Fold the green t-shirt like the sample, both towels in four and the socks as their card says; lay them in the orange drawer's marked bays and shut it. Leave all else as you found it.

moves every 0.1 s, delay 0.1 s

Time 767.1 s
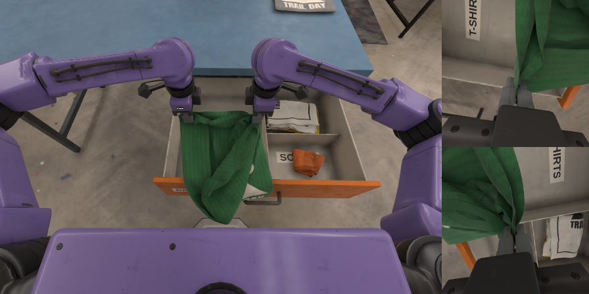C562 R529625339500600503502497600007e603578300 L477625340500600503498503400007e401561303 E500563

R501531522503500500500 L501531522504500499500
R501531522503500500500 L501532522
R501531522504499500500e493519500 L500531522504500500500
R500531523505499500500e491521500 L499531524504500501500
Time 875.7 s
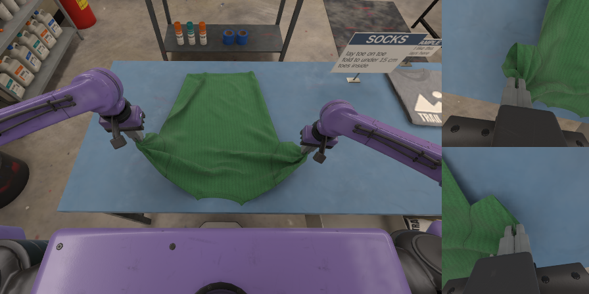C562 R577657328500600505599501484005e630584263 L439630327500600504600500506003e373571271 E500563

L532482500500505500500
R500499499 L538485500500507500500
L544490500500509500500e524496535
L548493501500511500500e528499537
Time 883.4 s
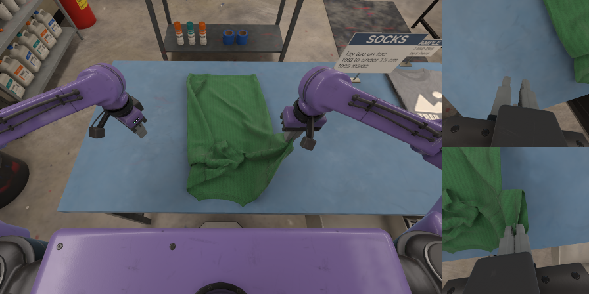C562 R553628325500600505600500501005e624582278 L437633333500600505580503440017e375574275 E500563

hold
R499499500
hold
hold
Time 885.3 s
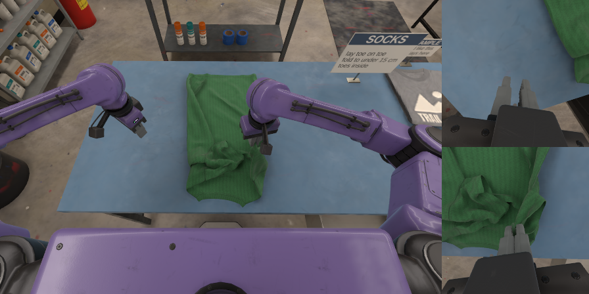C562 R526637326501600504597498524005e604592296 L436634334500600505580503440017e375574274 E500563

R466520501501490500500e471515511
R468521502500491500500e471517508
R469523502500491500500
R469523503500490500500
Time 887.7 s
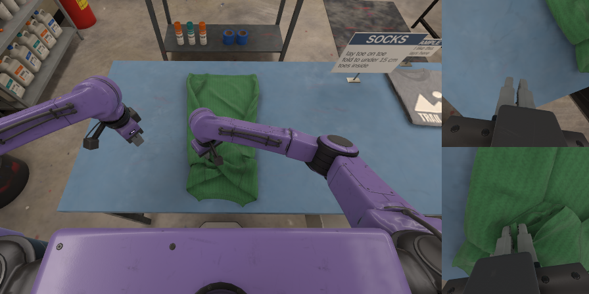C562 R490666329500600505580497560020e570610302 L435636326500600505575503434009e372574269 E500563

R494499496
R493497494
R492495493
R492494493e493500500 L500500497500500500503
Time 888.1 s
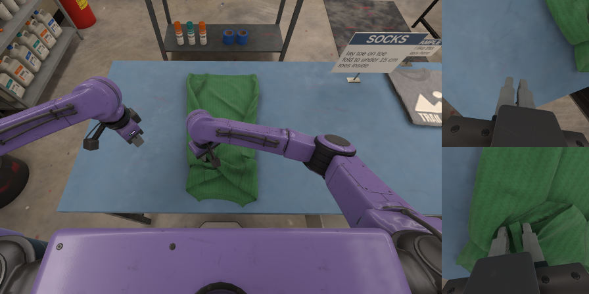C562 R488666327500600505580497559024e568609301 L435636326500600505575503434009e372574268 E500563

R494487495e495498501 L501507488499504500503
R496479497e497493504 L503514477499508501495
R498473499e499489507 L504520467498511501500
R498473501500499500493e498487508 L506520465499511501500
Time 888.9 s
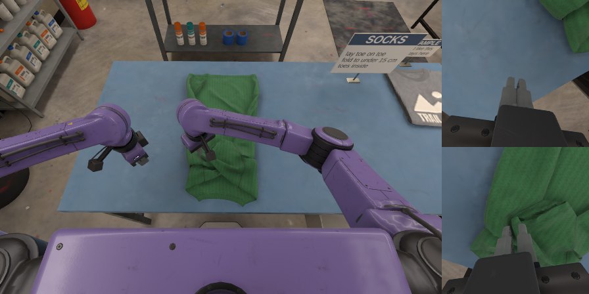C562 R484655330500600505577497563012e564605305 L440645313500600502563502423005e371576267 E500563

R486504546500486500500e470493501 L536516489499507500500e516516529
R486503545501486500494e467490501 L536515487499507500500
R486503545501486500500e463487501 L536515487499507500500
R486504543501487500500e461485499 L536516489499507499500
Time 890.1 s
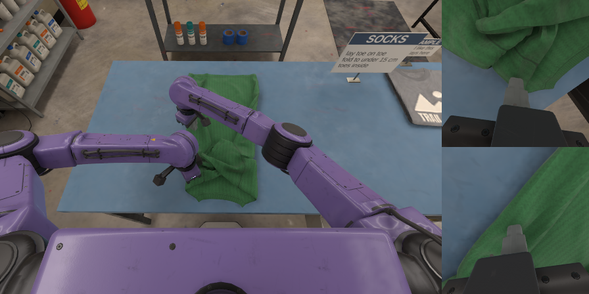C562 R474666358500600505557496582000e538599303 L475664306499600499551500414000e394593294 E500563

R500513500 L500517499e502509497
R501512500 L501516500
R501508500 L501511500
R500504500
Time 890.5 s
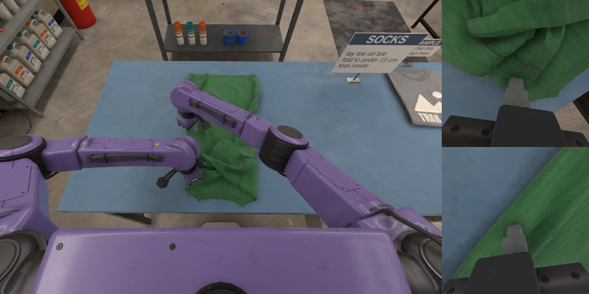C562 R474671358500600505556496582000e537600302 L476670306500600500551500414000e395596293 E500563

hold
hold
hold
hold
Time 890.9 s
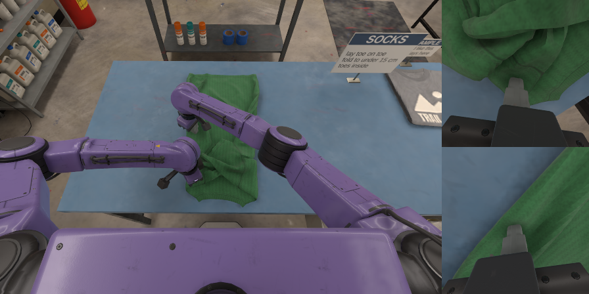C562 R474672358500600505556496582000e536600302 L476671306500600500551500414000e395596293 E500563

hold
L501500500
R501500500
hold
L501500500
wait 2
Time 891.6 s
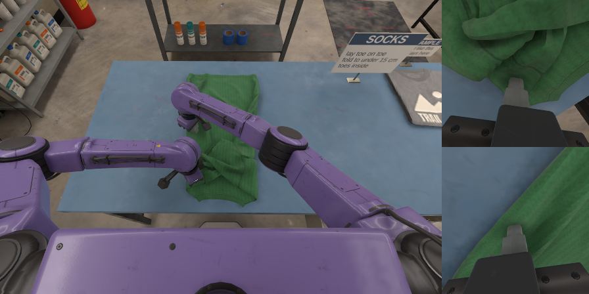C562 R474672358500600505556496582000e537600302 L476671306500600500551500414000e396596293 E500563

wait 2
R500502500 L500502499
R500503500 L500503498
L500503493
L500501488
L500500485
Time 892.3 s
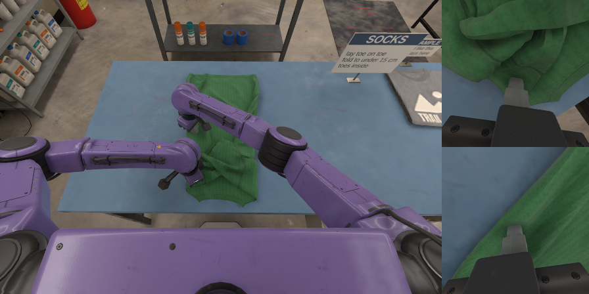C562 R474672358500600505556496582000e536600302 L476672305500600500551500414000e396597293 E500563

L500500484
L500501484
L500501484e498505496
L500500484
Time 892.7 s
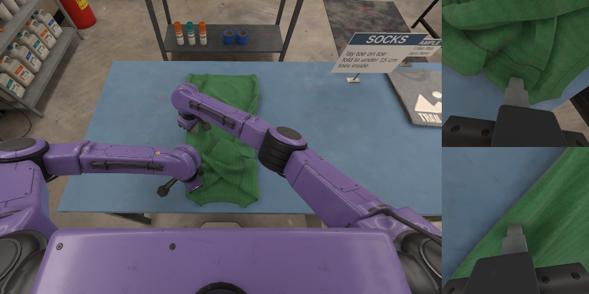C562 R474672358500600505556496582000e536600302 L476672300500600500551500414000e395597293 E500563

L500500484
L500500484
L500501484
L499500484
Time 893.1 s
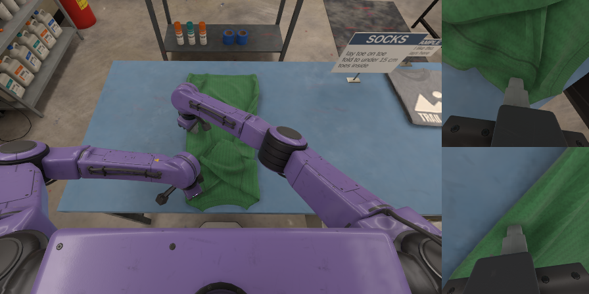C562 R474672358500600505556496582000e536600302 L476672295500600500551500414000e394598292 E500563

L499500486
L500500490
hold
hold
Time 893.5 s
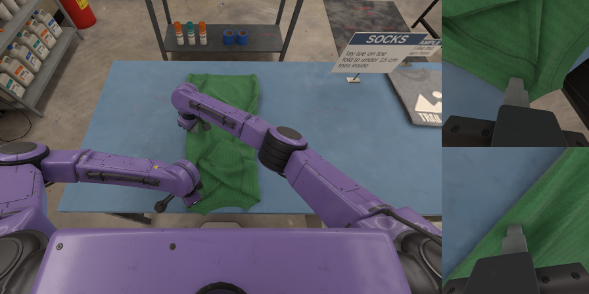C562 R474672358500600505556496582000e536600302 L476672290500600500551500414000e394598291 E500563

hold
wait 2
R502489500 L501488500e499497501
R503477500 L502476501e499492503
R504467500 L503467501e500487506
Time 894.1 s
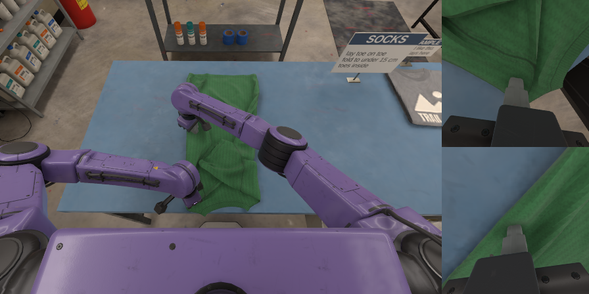C562 R474671358500600505556496582000e537600302 L476671289500600500551500414000e394598291 E500563

R505465500 L506467502e503485510
R516473499500499500500 L515475503e514490516
R529482499500498499500e535505507 L525483507e525496521
R538489499500497499500e542509505 L533490509e533500524
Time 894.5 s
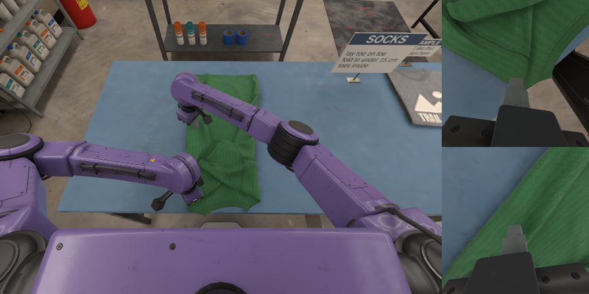C562 R476660358500600505556496583000e544599305 L478660290500600500551500414000e395594294 E500563

R542492500499496500500e543508503 L537493509e536501523
R542492499499496500500e542506501 L537493509e537501521
R542492498499496500500e541504500 L536493508e536500518
R541491498500496499500e539502498 L535493509e535499516
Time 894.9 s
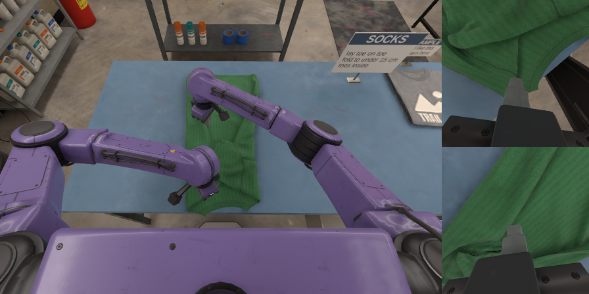C562 R490656358500600505553496585000e558601306 L490657293500600500551500414000e407594302 E500563

R542493498500497499500e539501497 L535494509e536499514
R544500497499496499500e539504493 L540500509e540503512
R547509495499496500500e541507489 L545507509e544508509
R549515494499495500500e541509485 L549512510e547511505
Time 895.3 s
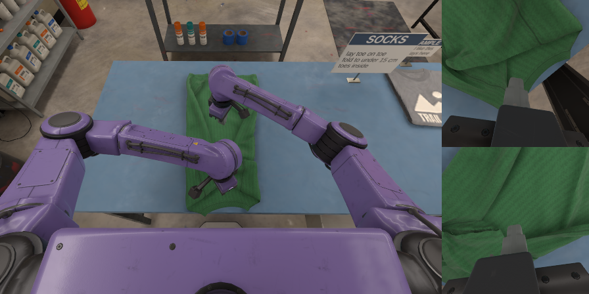C562 R505654357500600506549495587000e573602305 L503655296500600500551500414000e420594308 E500563

R550517493500495499500e540508483 L550514510e548512502
R549517493500495499500e538507482 L550514510e548511499
R546517494500496499500e535505482 L546515509e545511496
R532517496499497500500e523505486 L533516506e531511494
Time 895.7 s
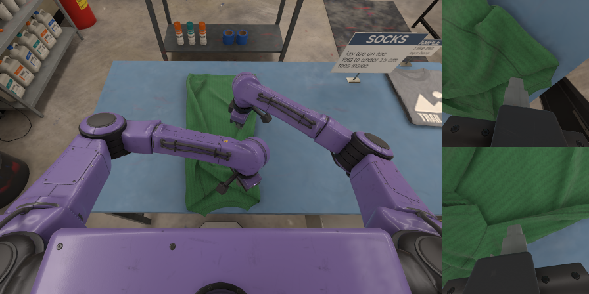C562 R521659355500600506544495590000e587605299 L520660299499600499551500414000e437597309 E500563

R517519498e510506491 L517517503e516511494
R505519499e500507495 L506519501e505511494
R500519500 L501519501e502510495
R500519500 L501519500e502510495
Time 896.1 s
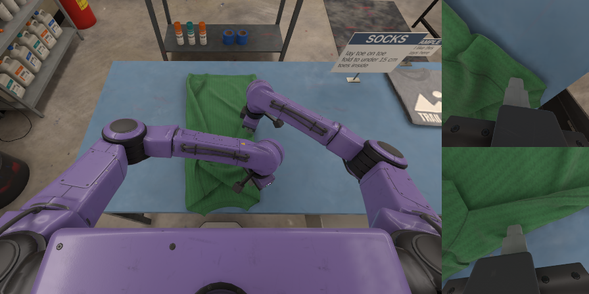C562 R530666354500600505541496591000e592607295 L529665301499600499551500414000e445601307 E500563

R501518499 L502518499e502510495
R502513499 L502513495
R500506500 L500506491
L499501488
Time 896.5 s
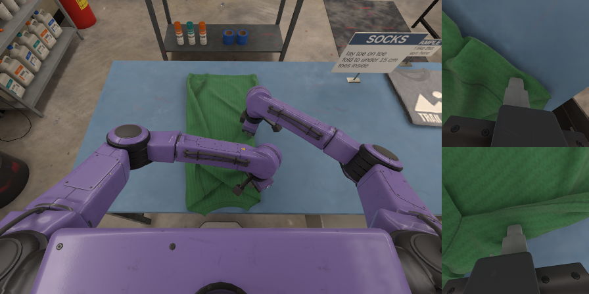C562 R530672354500600505541496591000e592610294 L529672301500600500551500414000e447604305 E500563

L499500487
L500501487
L500501487e501503498
L500500487e501504498
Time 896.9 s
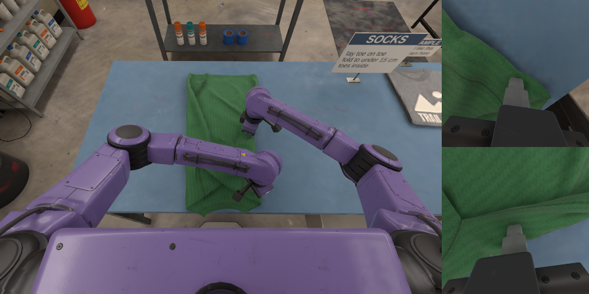C562 R530672354500600505541496591000e592610295 L529672296500600500551500414000e447604306 E500563

L499500487
L500500486
L500501487
L500501491
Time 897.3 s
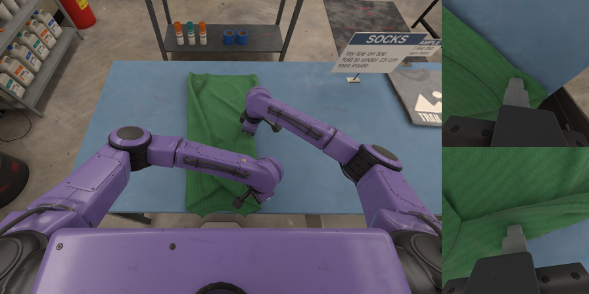C562 R530672354500600505541496591000e592610295 L529672292500600500551500414000e447605305 E500563

hold
hold
L500500500
hold
hold
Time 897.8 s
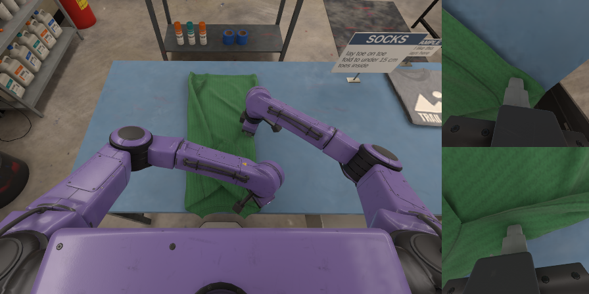C562 R530672354500600505541496591000e592610295 L529672290500600500551500414000e448605305 E500563

R501490500 L499488500
R502477500 L499476501e498490505
R503467500 L498467502e498484508
R505465501501500500510 L495466503500500500510e495483508
R507471505502499500507 L482471511501501501507e482482509
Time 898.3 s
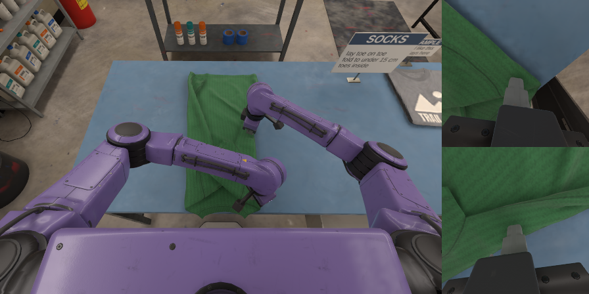C562 R531666353500600505541495591000e594607295 L529665289500600500551500414000e447602306 E500563

R510477511503498500503 L468477521502502501500e467484508
R512482515504497499500 L456482528503503501505e455485506
R513484516504497499504 L452483531503503500508e450487502
R514485516505497499500 L451483531503503500500e449487498
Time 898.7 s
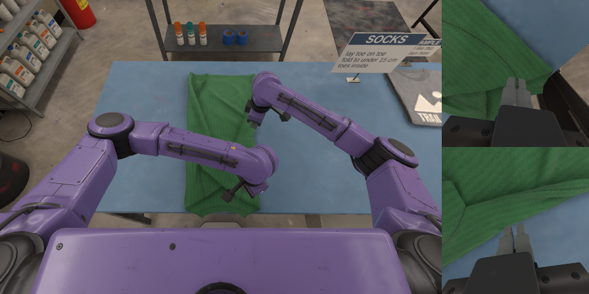C562 R534657357500600508539492592008e596604296 L520656296500600502550502413005e437596309 E500563

R514485515505498500504 L452483530503503501504e450486495
R514484515505498500500 L453483530503503501500e452485492
R514484516505497500504 L453483531503502501504e452486489
R515484516505497499500 L452484531503502501500e452488485
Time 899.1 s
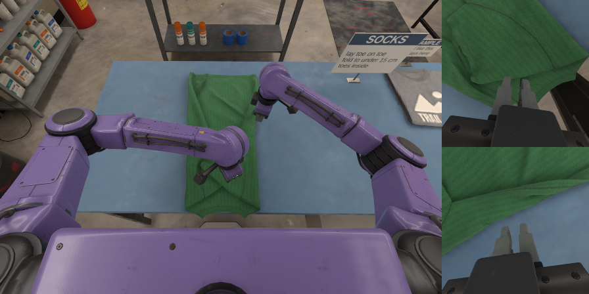C562 R539652362500599514537487592016e599601296 L503650306500600506546505411016e419592308 E500563

R513485516505497499504 L453485533504503501504e456488483
R509489515505498500500 L461489538505503501500e467491485
R506494514505498500503 L471495545506504501503e479496489
R504498513504498500500 L478499549506504502500e488500493
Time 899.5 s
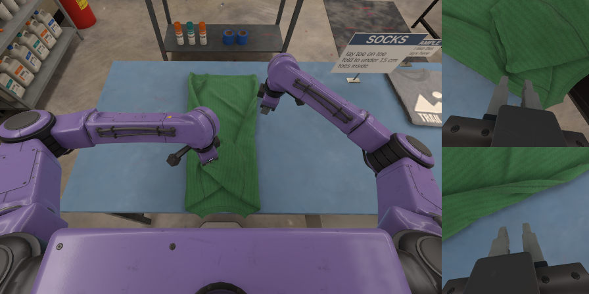C562 R544646368500598520533481592024e601599295 L488645318500599510543509410024e404587303 E500563

R503499514504498499504 L481500552506504502504e492501495
R502499514504498499500 L481500552507504502500e495502496
R501499513505498499503 L480500552507504501503e497502497
R501499512505498499500 L480500551507504501500e496502497
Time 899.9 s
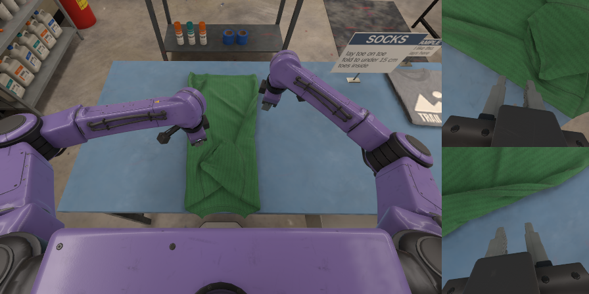C562 R545646372500597525531476592031e600599296 L480645335499598517538516409031e400587300 E500563

R502499512505498500504 L480500551507503501504e499502499
R502499513504498500500 L481500551507503501500e501503500
R502499514504498500504 L481500552507504501503e503503501
R502499514504498499500 L481500552508504501500e504502502
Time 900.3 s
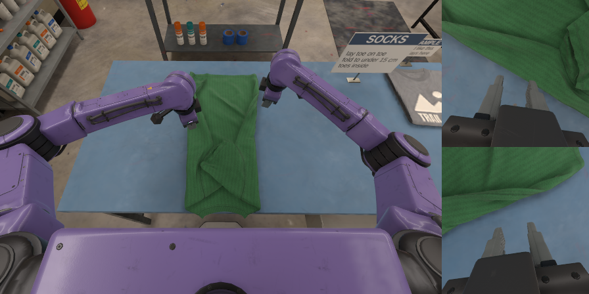C562 R545645377500595530528471591038e599600296 L473645354499597525534524409038e400588300 E500563

R502498513505498499503 L481500551508504501504e506503503
R502498512505498499500 L481500551508504501500e507502504
R501498512504498500500 L483500548507504501500e508502504
R501499509503499500500 L488500534
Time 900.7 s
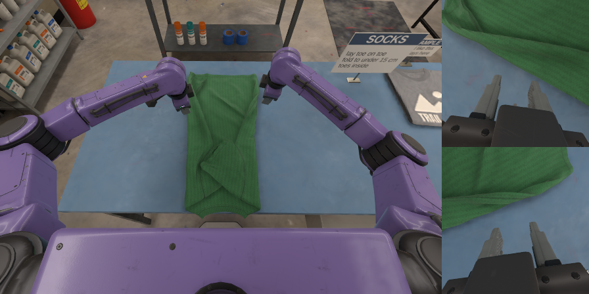C562 R546645382500594535526466591045e598600297 L467645372499594533529532410045e402589301 E500563

hold
L499499504
L500499500
L500499499501500500500
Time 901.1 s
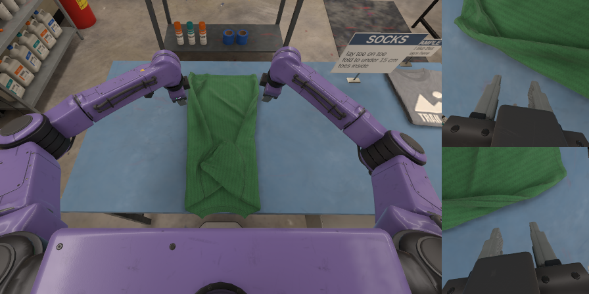C563 R546645384500593537525464590045e598600297 L464645380499593536527535410045e404589302 E500563

L500500500
hold
B501500500
B508500500
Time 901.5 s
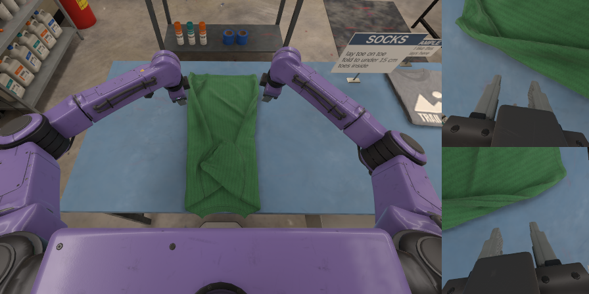C562 R546645384500593537525464590045e598600297 L463645380499593537527536411045e403589302 E500563

B520500500
B535500500
B547500500
B556500500
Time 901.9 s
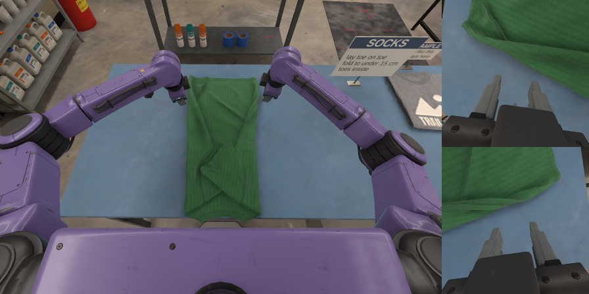C562 R546644385500592538525463590045e598600299 L463644381499593538527536411045e403589304 E500563

B561500500
R500500500 B561500500
B557500500
B548500500
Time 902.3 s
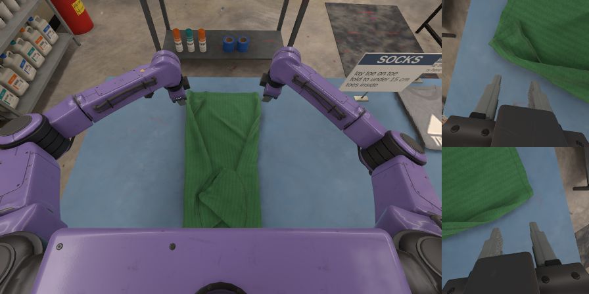C563 R546645384500593537525464590045e598600297 L463645380499593537527536411045e403589301 E500563

B536500500
B522500500
hold
hold
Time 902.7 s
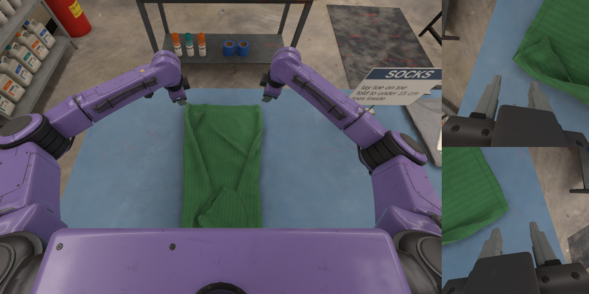C563 R546645383500593537525464590045e598600295 L463645380499593536527535410045e403589300 E500563

hold
hold
hold
R499504502500507503500 L504504503500493497500
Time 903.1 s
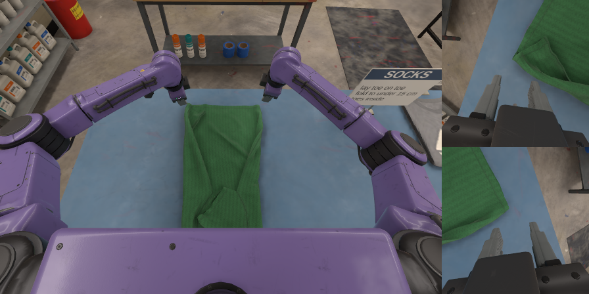C562 R546644384500593538525464590045e598600298 L463644381499593537527536411045e403589303 E500563

R499505500500515506500 L509505501500485494500
R498506498500520508500 L512506500500480492500
R498506498500521509500e497506499 L513506501500478492500e511506504
R498507499500521509500e497507498 L513507502500478492500
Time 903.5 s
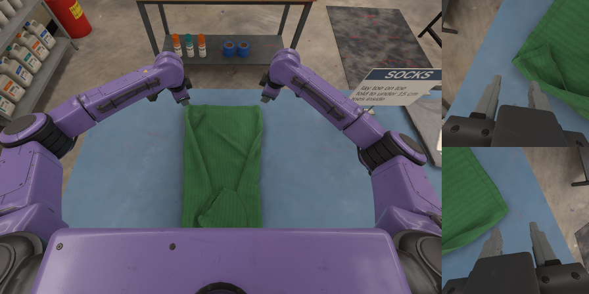C562 R546646384500593537539466585045e598600297 L466646381499593537541534415045e405589303 E500563

R498508500500522509500e497507498 L512508503500478491500
R498508499500522508500e497505499 L512508502501479491500
R498507499500521508500e497505499 L512507502501479491500
R498506498500521508500e497505499 L513507501501479492500
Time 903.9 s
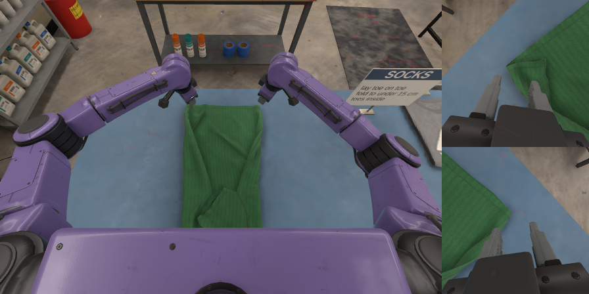C562 R545649383500593537564471572045e596602296 L470649381499593537565528430045e409592304 E500563

R498507499500521509500e497505499 L512507502500478492500
R498508499499521509500e497505499 L513507502500478492500
R498508499499521509500e497505499 L512507502500479491500
R498507499500521509500e497506498 L513507501500479491500
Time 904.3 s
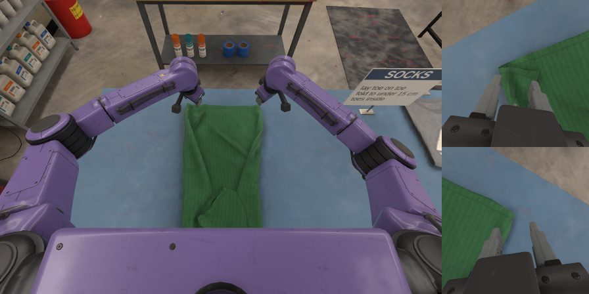C562 R544651383500593537582479553045e595604296 L474651382499593537584521450045e413593305 E500563

R498507499500521508500e497505498 L512507501501479491500
R498507499500521508500e496506498 L513507502501479492500
R498506499500520508500 L512507502501480492500
R498504499500514506500 L508505501500486494500
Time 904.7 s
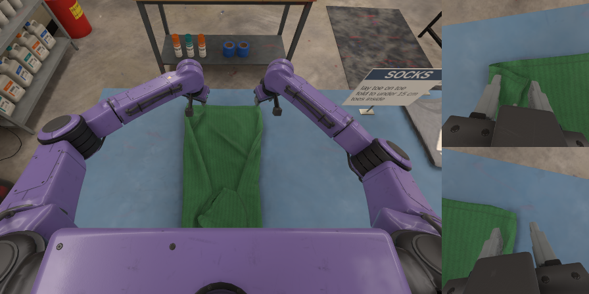C562 R544654383500593537595488530045e594606296 L479654383499593537596512473045e418595306 E500563

R499502500
R499501500500502501500
L500500500
hold
